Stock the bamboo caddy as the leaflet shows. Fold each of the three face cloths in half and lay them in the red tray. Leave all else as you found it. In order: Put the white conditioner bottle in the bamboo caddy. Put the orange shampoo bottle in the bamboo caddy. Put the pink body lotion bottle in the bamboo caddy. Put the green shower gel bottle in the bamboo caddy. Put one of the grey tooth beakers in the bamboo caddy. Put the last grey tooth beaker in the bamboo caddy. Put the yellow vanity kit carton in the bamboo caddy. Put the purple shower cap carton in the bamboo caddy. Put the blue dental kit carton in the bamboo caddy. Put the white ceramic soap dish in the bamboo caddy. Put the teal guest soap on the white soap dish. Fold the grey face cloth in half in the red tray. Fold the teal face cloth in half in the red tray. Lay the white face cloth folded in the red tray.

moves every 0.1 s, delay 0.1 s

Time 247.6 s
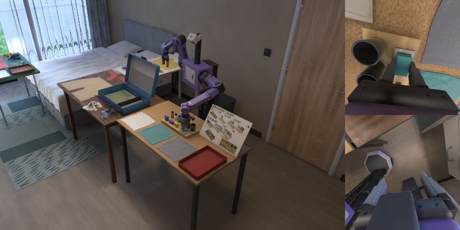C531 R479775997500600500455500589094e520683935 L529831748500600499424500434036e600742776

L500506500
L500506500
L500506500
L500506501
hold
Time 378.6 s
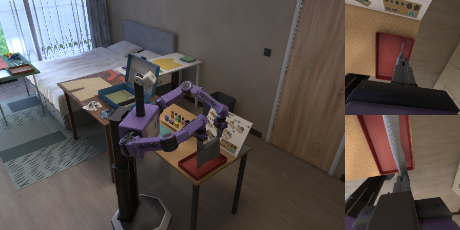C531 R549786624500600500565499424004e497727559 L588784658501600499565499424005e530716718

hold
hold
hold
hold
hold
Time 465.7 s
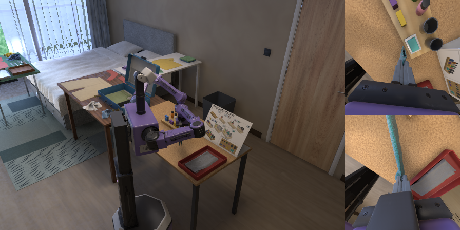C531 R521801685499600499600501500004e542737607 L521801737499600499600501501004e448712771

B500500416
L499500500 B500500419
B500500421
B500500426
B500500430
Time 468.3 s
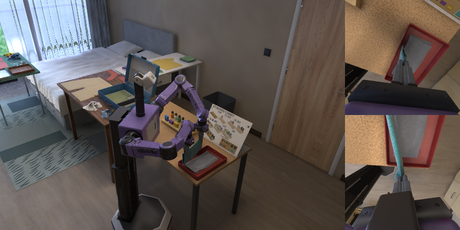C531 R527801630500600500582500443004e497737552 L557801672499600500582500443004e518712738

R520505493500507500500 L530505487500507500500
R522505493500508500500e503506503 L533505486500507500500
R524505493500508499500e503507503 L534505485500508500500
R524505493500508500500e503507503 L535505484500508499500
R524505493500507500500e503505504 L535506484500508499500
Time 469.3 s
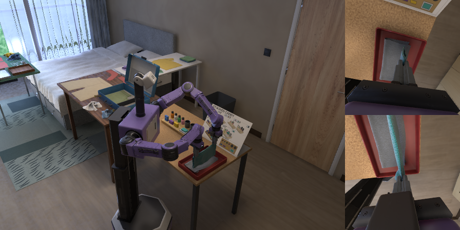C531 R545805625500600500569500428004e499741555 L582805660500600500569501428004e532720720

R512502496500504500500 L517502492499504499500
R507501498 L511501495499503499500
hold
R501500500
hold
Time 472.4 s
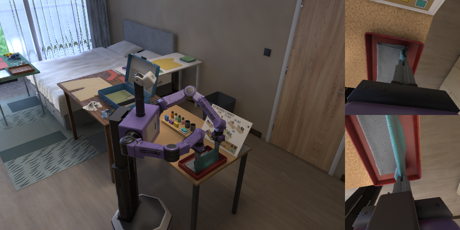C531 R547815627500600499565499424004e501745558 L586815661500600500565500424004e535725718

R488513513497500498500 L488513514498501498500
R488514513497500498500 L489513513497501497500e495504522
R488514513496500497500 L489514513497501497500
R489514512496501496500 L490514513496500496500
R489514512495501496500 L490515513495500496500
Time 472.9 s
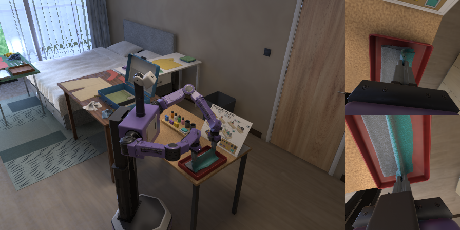C531 R542820632503600496565495424004e503746562 L581820666503600497565495424004e533726726

R490515511494500495500 L490514512494500495500
R490515511494500495500 L490514512494500494500
R490515511494500495500 L491514512494500494500
R490514511494500495500 L490515512494500494500
R490514511493500494500e504502521 L490515512494500495500
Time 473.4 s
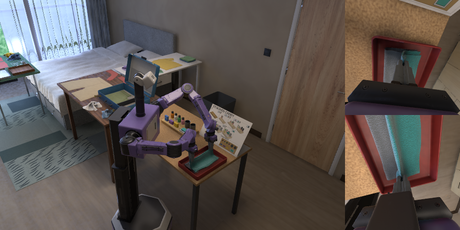C531 R538827637510599489564485425004e504746569 L577826671510599489564485425004e530728735

R490514511493500494500 L490515512494500495500
R489515511493500494500 L491514511494500494500
R490514511493500495500 L491514511494500494500
R491513510494500495500 L491513510494500494500
R492511508494500495500 L492511509494500495500
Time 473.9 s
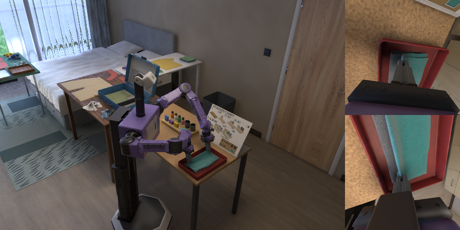C531 R534833642517596480563474427004e506747578 L573832676517597481563474427004e526732744

R494509506495500496500 L494509507495500496500
R495507504496500497500 L496506505496500497500
L497504503
R498502501
hold
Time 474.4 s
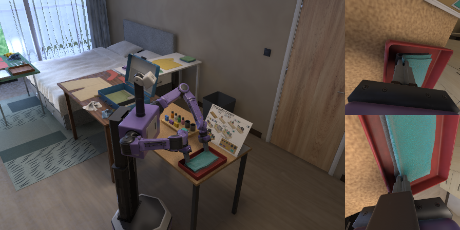C531 R531836645522594474561466429004e506747585 L571836679522594475561467429004e522735750

hold
R499500500500501500518 L500499500500500499518
hold
L500500500
L500500500
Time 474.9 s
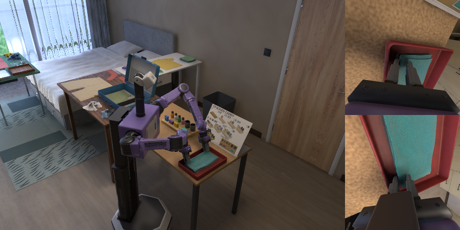C531 R531836645522594474561466428022e506747585 L571836679522594474561466429022e522735750

hold
hold
R499496501500499500500 L499496501501500501500
R498492502501499501500 L498492502
R497487503502499502500e500496493 L497487503502501502500e495497504
R497482503504499503503e499495489 L496482503504501504503e495494504
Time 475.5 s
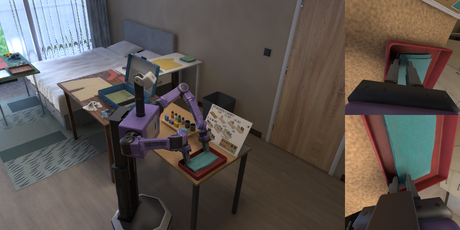C531 R531835645522594474561466429022e506746585 L571835679522594475561467428022e521735751

R497476503506499505500e499494483 L496477502506500506500
R497472501508499507504e498492478 L495472501508499507504
R496471496509497508500e497494472 L491472499509497508500
R495472490509494508504 L486472497509494508504
R493475485508491508500 L481475494509491508500
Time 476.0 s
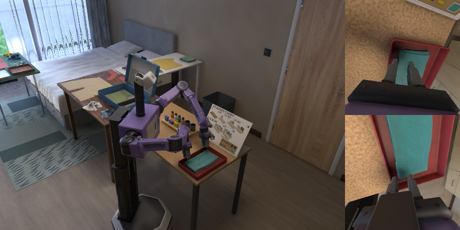C531 R530825645514598484565478427033e506744578 L568825680514598484565479427033e520730750

R491477481507490507503 L478477493508489507504
R491479479507489507500 L476479492507489507500
R491480478506489507503 L475480492506489507500
R492481479505489507500e489502467 L477482493505490507500
R493483482504491506500 L480484494505491506503
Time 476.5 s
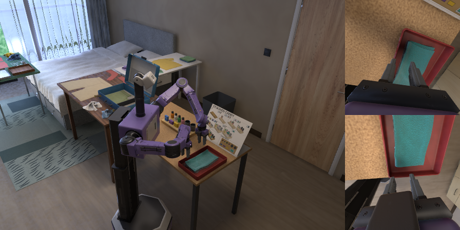C531 R526816638506600495577492436039e502742563 L559816677506600495576493436037e520720744

R494487485503493505500 L484487495504492505500
R495491489502494504500 L488490496503494504500
R497494493
L496497499
hold
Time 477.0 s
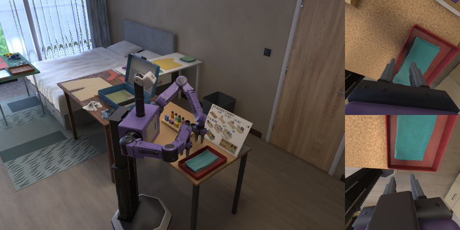C531 R524811632501600500583499444039e499742554 L554811675500600500582500443040e520715740

hold
hold
hold
B500500503
B500500509
B500500517
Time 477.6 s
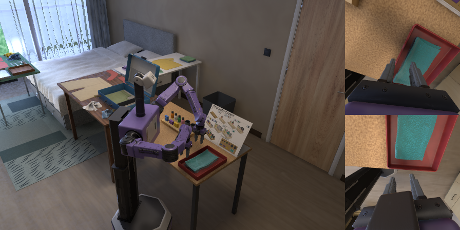C531 R524811633500600499583499444039e499742554 L553811676500600500582500443040e519715740

B500500524
R500500502 L500500501 B500500531
B500500537
B500500543
B500500549
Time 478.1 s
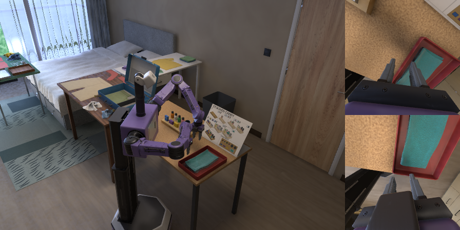C531 R525811643500600499588499453039e508742561 L550811688500600500588500452040e511715747

L500500501 B500500555
B500500560
L499500501 B500500565
B500500569
B500500573
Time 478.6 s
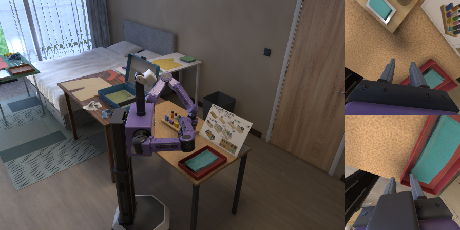C531 R525811662500600500596500473039e524742578 L539811712500600500596500472040e489715761

B500500577
B500500580
B500500583
R499500501 B500500585
L499499500500499500500 B500500586
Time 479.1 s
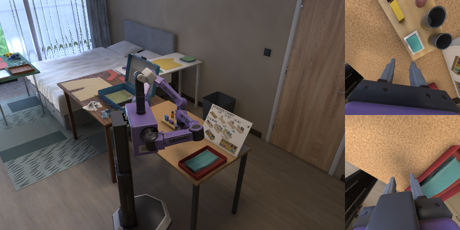C531 R517811688500600500600500502039e541742606 L516811740500600500600500501040e455715772

B500500587
B500500587
B500500588
L500500500 B500500587
B500500586
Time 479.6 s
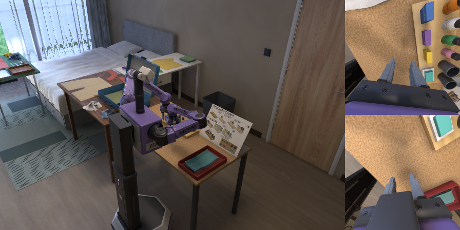C531 R501811712501600500594500534039e549742641 L483811761500600500594500533040e415715772

B500500583
B500500581
B500500578
B500500574
B500500570
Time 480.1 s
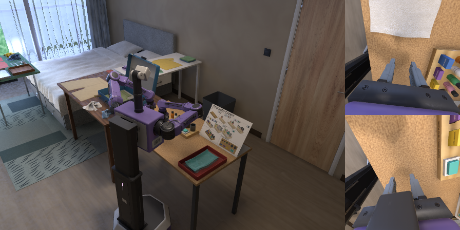C531 R479811728501600500580499560039e546742676 L448811770500600500580500560040e379715760

R501500499 B500500566
B500500561
B500500556
B500500550
L501500500 B500500545
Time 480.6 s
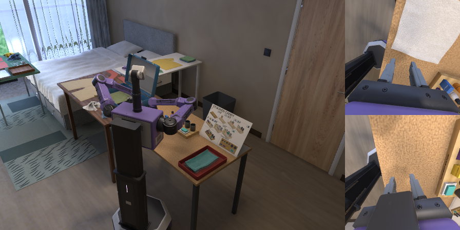C531 R460811736501600500564499577039e537742701 L420811770500600500564500576040e355715744

B500500538
B500500532
R501500500 L501500500500501500500 B500500525
B500500519
L501499500 B500500511
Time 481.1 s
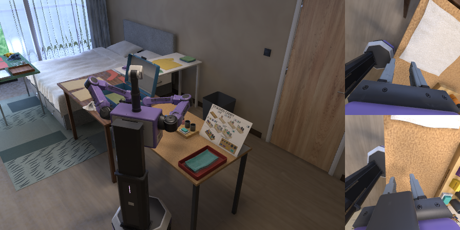C531 R449811739501600500555499584039e529742714 L406811767500600500555500583040e343715732

L502499500 B501500506
B509500511
R501500500 L501500500 B523501528
B538502546
R499502505 L498503505 B547502556
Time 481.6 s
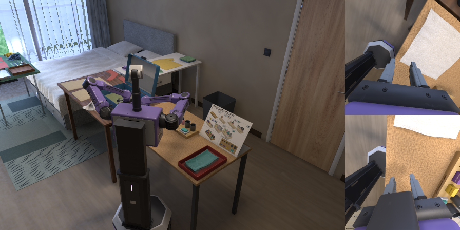C531 R445811744500600501549499587039e526742724 L400810769500600501550500587040e340714731

R498502505 B549502556
B543502550
B530501536
B513500516
R502498495 L502497495
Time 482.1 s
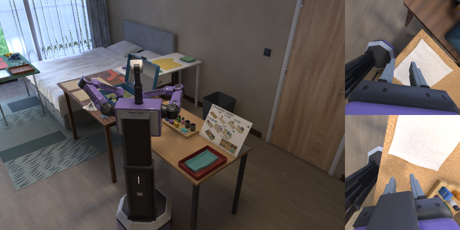C531 R432812767501600500533500594039e515742761 L382812785500600499534501594040e330715734

hold
hold
hold
L499502503
hold
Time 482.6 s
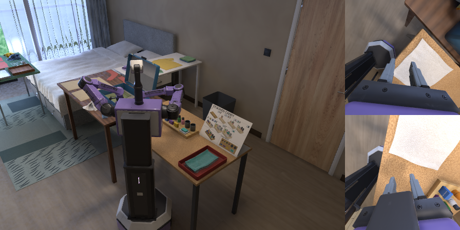C531 R432811766501600500533499594039e515742762 L383811783500600500534500594040e330714734

hold
hold
hold
hold
R500502502500502500500 L502502504500501500500
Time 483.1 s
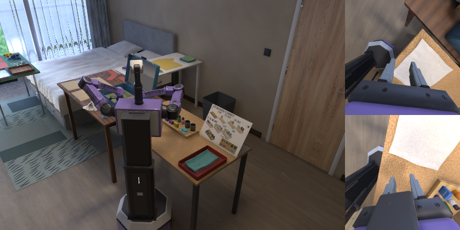C531 R432811766501600500533499594039e514742762 L383811783500600500534500594040e330715734

R501504504500504500500 L504503508500503500500
R502507507500506500500 L508506514500506500500
R503510511500509500500 L510508521500508500500
R504513514500511500500 L513511527500510500500
R504515517500514500500 L515513531500511500500
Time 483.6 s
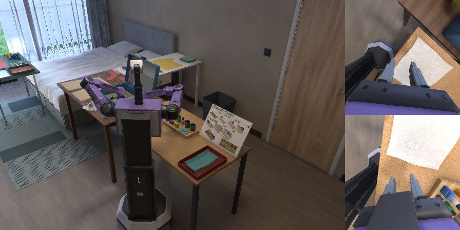C531 R433814768501600500540499592039e514743762 L386813788500600500540501592040e332715738

R504515517500515500500e501509501 L516514533500512500500
R504516518500515500500 L517514534501513500500
R504516518500515500500 L517514535501513500500
R504517519500515501500 L517514535501513499500e520521525
R504516518500515501500 L517514536501513499500e520524524
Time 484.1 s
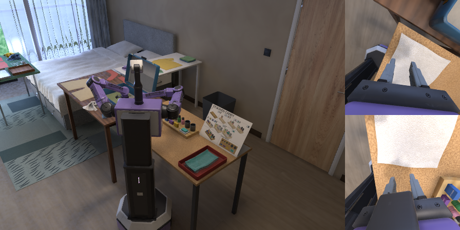C531 R434820776501600500558500581039e514746762 L392819802499600499555501583040e341720749

R504517518500515501500 L517514535501513499500
R504519517500514500500 L517514535501513500500
R503522515500513500500 L517515535500513500500
R502524511500510500500 L516518533500512500500
R502527507e498515501 L514522530501511500500
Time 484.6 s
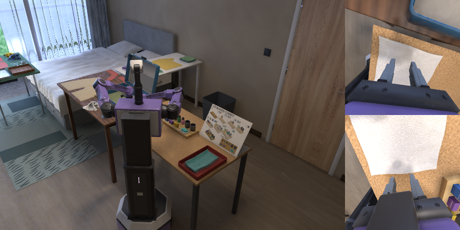C531 R436828783500600499573500568039e514749762 L399825816500600499570501572040e350730759

R501528503501503500500 L510528522501508500500
R500528501 L506533513
R500525500e497517500 L502534506
R499522500 L500532502
R500518499 L500526501
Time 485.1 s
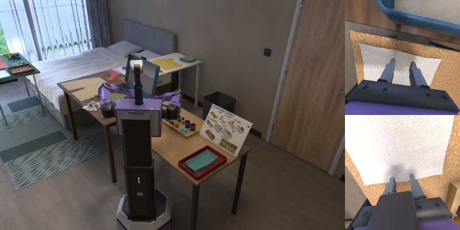C531 R436839784500600500576500565039e512755763 L402837823500600499576500565040e359740764

R500513500 L500520500
R501508500 L500512499
R500504500
hold
hold
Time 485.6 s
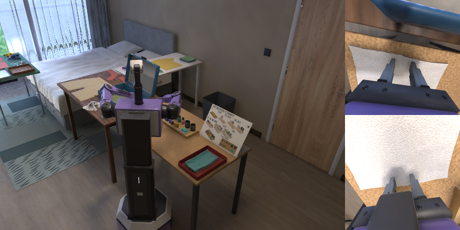C531 R436843784500600500576500565039e512758763 L402843823500600500576500565040e360745765

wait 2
R500501500 L500501500
R500502500 L500502500
R500503500 L500504500
R500503500 L500504500
R500503500 L500505500
hold
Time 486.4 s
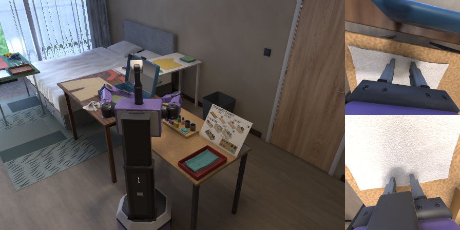C531 R436844784500600500576500565039e511759763 L402844823500600500576500565040e361745765

L500503500
R500503500499500500490 L500503500500501500490
R500503500499500500490 L500503500500501500490
R500503500500500500503 L500503500500500500503
R501502500500500500500
